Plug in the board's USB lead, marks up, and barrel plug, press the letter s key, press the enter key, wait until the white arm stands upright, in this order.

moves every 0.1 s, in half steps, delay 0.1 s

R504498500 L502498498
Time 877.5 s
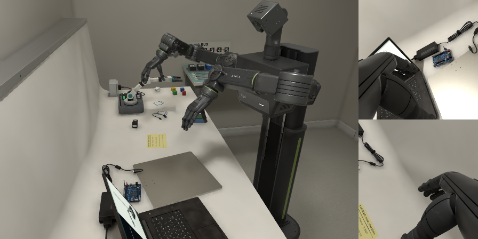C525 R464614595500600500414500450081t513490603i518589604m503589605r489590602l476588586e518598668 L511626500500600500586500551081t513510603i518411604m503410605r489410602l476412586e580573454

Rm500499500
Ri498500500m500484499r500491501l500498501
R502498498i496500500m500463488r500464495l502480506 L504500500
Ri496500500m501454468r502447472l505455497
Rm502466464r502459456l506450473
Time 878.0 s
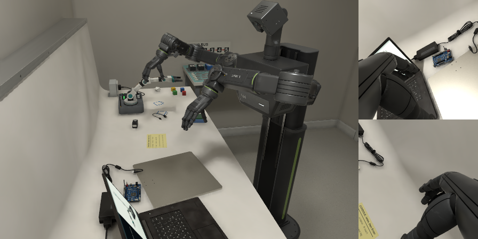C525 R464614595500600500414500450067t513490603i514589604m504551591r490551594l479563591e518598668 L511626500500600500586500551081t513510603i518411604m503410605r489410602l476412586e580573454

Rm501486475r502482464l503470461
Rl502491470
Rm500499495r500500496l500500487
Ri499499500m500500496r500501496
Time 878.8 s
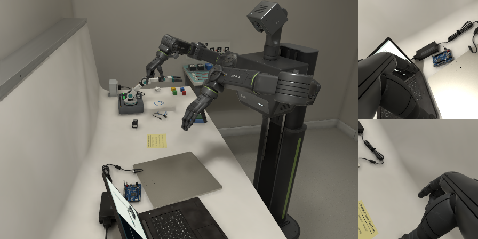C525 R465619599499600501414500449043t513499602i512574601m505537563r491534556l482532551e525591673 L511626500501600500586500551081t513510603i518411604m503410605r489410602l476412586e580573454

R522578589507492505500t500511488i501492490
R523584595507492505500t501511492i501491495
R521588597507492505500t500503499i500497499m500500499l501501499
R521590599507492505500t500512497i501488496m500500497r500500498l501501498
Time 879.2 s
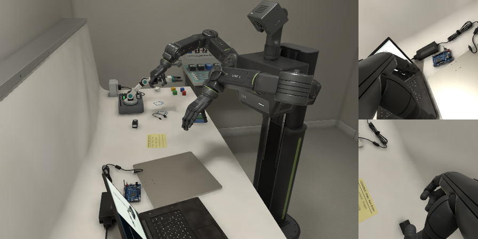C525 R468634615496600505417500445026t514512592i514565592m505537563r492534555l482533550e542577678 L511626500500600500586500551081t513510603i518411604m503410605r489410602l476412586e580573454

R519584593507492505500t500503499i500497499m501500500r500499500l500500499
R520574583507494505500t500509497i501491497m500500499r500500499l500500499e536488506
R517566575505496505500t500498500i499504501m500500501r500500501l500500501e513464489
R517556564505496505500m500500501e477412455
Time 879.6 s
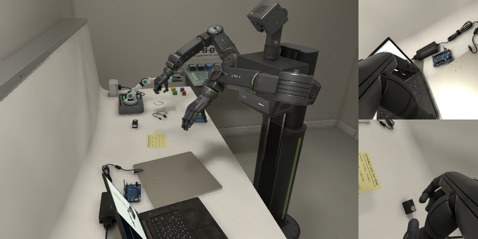C525 R471648631493599508419499441015t513520590i514558590m505537561r492534555l482533549e549572678 L511626500500600500586500551081t513510603i518411604m503410605r489410602l476412586e580573454

R514548554506496503500e437378420
R511540544506496503500i500502501e422398414
R509540539504496502500t500499500
R510548550504496504500e473506493
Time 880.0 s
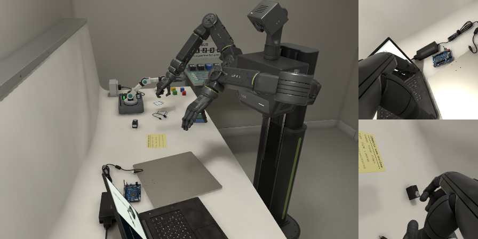C525 R473657640491599511421500439021t513516590i514563591m505537562r492534555l482533550e538556666 L511627500501600500586500551081t513510603i518411604m503410605r489410602l476412586e580573454

R516562568504494504500e495546528
R517578579505494505500e505570545
R515588574506494503500e510586552
R511590558e511592548
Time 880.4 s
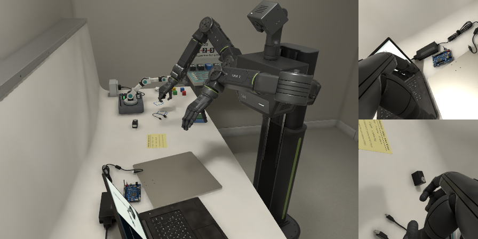C525 R475670653488598513423499436022t513516590i514563592m505537562r492534555l482533550e538566672 L511626501500600500586500551081t513510603i518411604m503410605r489410602l476412586e580573454

R507588541504498500500e509594541
R503580527
R502568516
R503550510
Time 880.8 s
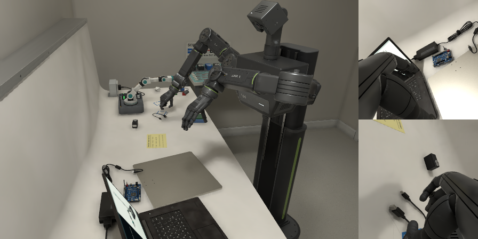C525 R475685659488598514424500435022t513516590i514563592m505537562r492534555l482533550e539580678 L511626500500600500586500551081t513510603i518411604m503410605r489410602l476412586e580573454

R501526506
R502508502
hold
hold
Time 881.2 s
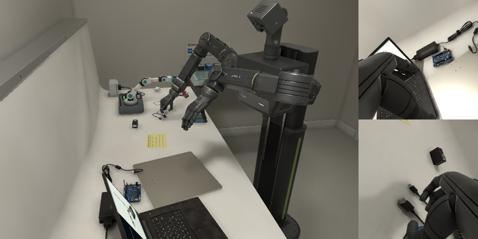C525 R475688660488598514424500436022t513516590i514563592m505537562r492534555l482533550e539584679 L511626500500600500586500551081t513510603i518411604m503410605r489410602l476412586e580573454

hold
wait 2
R504496500
hold
hold
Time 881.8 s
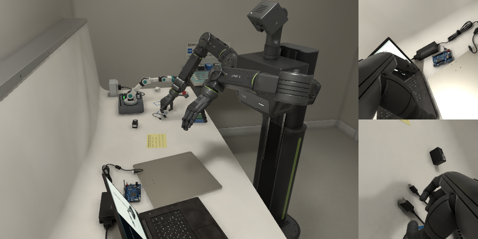C525 R476688660488598515423500436022t513516590i514563592m505537562r492534555l482533550e539584679 L511626500501600500586500551081t513510603i518411604m503410605r489410602l476412586e580573454

hold
R502514498500498500500e502520504
R502526496500494500500
R504526500
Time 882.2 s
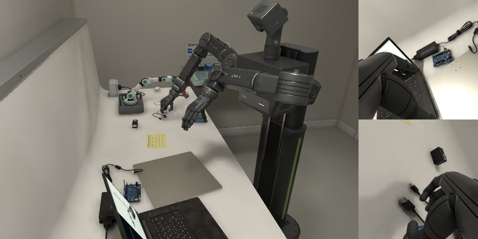C525 R476690660488598514424500435022t513516590i514563592m505537562r492534555l482533550e539586679 L511626500500600500586500551081t513510603i518411604m503410605r489410602l476412586e580573454

R509516505
R515506510
R519502512
R517504512e515506506
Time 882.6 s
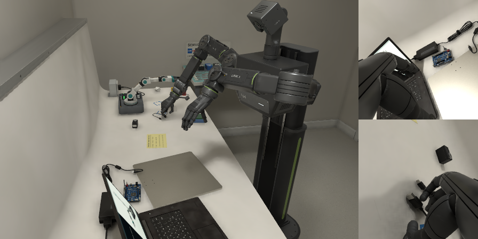C525 R477692661487598514425500434022t513516590i514563591m505537562r492534555l482533550e539587679 L511626500501600500586500551081t513510603i518411604m503410605r489410602l476412586e580573454

R515508512e511510505
R509506507e506506503
hold
hold
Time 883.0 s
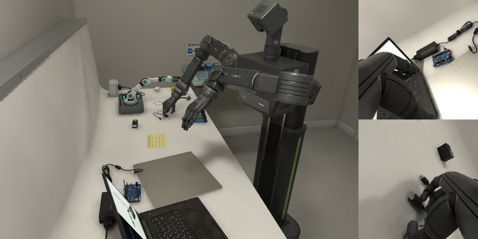C525 R479694663487598514425500434022t513516590i514563592m505537562r492534555l482533550e541588680 L511626500501600500586500551081t513510603i518411604m503410605r489410602l476412586e580573454

hold
hold
hold
hold
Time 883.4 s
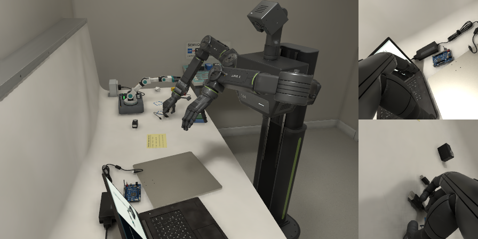C525 R479694663487598514425500434022t513516590i514563592m505537562r492534555l482533550e541588680 L511626500501600500586500551081t513510603i518411604m503410605r489410602l476412586e580573454

hold
hold
hold
hold
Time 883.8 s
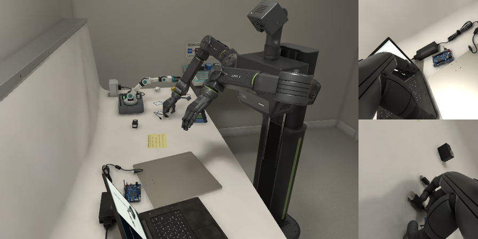C525 R479694663488598514425500434022t513516590i514563592m505537562r492534555l482533550e541588680 L511626500501600500586500551081t513510603i518411604m503410605r489410602l476412586e580573454

hold
hold
hold
hold
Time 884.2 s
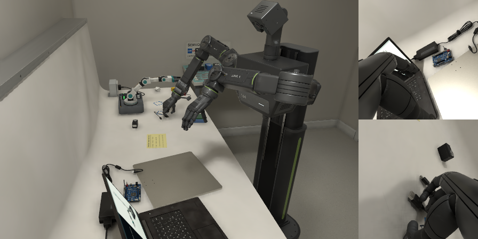C525 R479694663488598514425500434022t513516590i514563592m505537562r492534555l482533550e541588680 L511626500501600500586500551081t513510603i518411604m503410605r489410602l476412586e580573454

hold
R497498494t500501500i500499500
R489496487t501505500i500495500
R484500482
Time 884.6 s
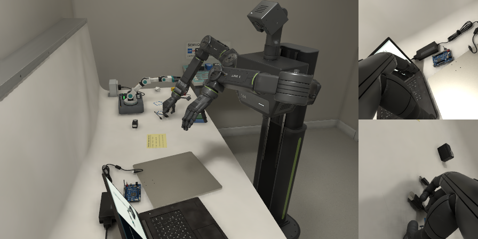C525 R478694662487598514425500434019t514517590i514561592m505537562r492534555l482533550e540589680 L511626500500600500586500551081t513510603i518411604m503410605r489410602l476412586e580573454

R484506482i501495500
R489510487t500502500i500495500
R495510493i500495500
R500506498t500502500i500495500
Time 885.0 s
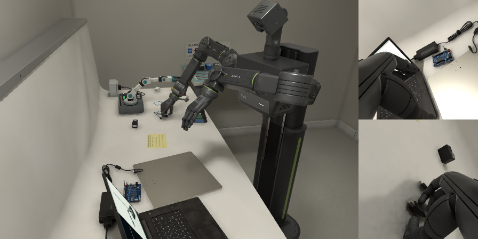C525 R476695659488598514425500434012t514521590i514555592m505537562r492534555l482533550e538591680 L511626500501600500586500551081t513510603i518411604m503410605r489410602l476412586e580573454

Rt501503500i501495500
Rt501504500i501495500
Rt500504500i500495500
Rt500503500i500495500
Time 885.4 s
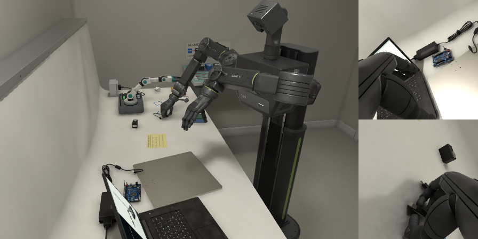C525 R476696659488598514425500434005t515525590i515549592m505537562r492534555l482533550e538591680 L511626500500600500586500551081t513510603i518411604m503410605r489410602l476412586e580573454

Rt500503500i501495500
Rt500503500i501495499
Rt500501500i500499499
Rt500501499i500498498
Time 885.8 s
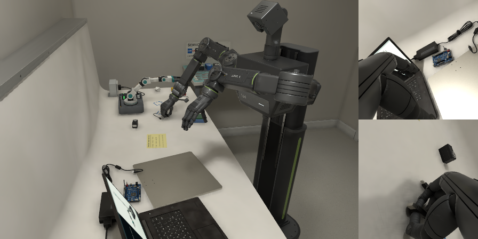C525 R476696659488598514425500434001t515527591i516546592m505537562r492534555l482533550e538591680 L511626500501600500586500551081t513510603i518411604m503410605r489410602l476412586e580573454

Rt501504498i501495497m500500497r500500498l500500498
Rt500505497i501494496l501500498
Rt500506498i501493497m500500497r500500497l501500498
Rm500500497l501500498
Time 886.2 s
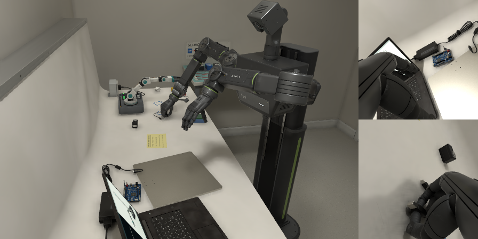C525 R476696659488598514425500434000t514529589i516544591m505537559r492534553l482533548e538591680 L511626500501600500586500551081t513510603i518411604m503410605r489410602l476412586e580573454

Rr500500498
Rt501505498m500500497r500500498l500500498
Rr500500498l500500498
Ri501495497m500500498
R504498500500498502500t500502499i500498499m499500500l501500500
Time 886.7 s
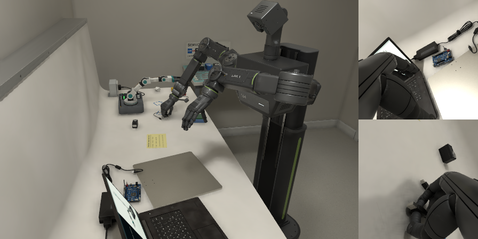C525 R476696659488598514425500434000t514529590i516544592m506537556r492534551l482533545e538591680 L511626500501600500586500551081t513510603i518411604m503410605r489410602l476412586e580573454

R504498502500496502500t500499500i500501500m500500501r500500501l500500501
R504492502500494500500t500499500
R504486500t500498500i500501500
R500480498t500498500i500502500
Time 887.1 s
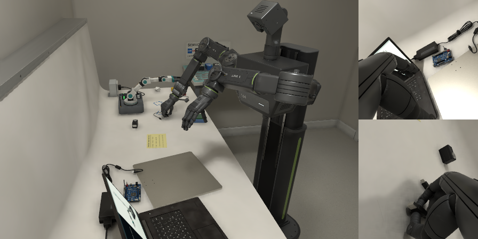C525 R476695660487598514427500432001t514527590i516546592m505537556r492533551l482533546e538590679 L511626500500600500586500551081t513510603i518411604m503410605r489410602l476412586e580573454

R497476494t500496500i500504500
R489480489t500497500i499505499m500500501r500500501l501500501
R484486482t500500501i499505499m500500504r500500502l500500501
R482496480t500503501m500500504l500500502
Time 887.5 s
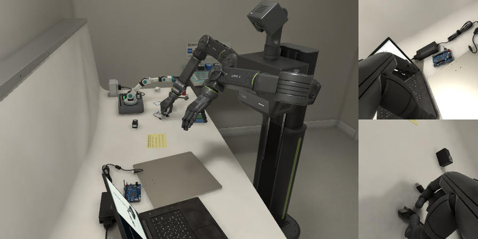C525 R475692659487598514427500431007t514523590i515550592m506537557r492533552l482533547e537587678 L511626500500600500586500551081t513510603i518411604m503410605r489410602l476412586e580573454

R482502482m500499503r500500502l500500502
R489504489m500500502
R496504496m500500502r500500502l500500501
R505504505l500500501
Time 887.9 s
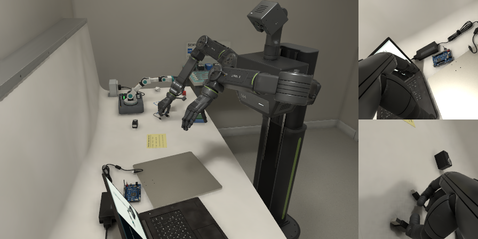C525 R471692656487598514427500431005t514526591i515553591m506536561r492533554l482533549e535589678 L511626500501600500586500551081t513510603i518411604m503410605r489410602l476412586e580573454

R513502510
R517502512
R518502514
R518504514t501498500
